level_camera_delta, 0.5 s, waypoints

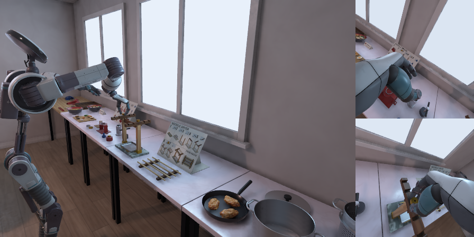R -462 468 1913, -1 100 1, 100 1 -2, 17, tips 20 38 153, 34 76 155, 8 76 154. L -762 347 2153, 81 58 -8, -9 0 -100, 47, tips 21 -24 153, 30 -91 155, 6 -91 154. Base. Camera 1577, 1 26 97, 100 -3 0

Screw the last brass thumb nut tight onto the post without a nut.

R500500502499637500485t502517495i498491497m500492497 L500500500500500500499t500500500m500500500 B500500500
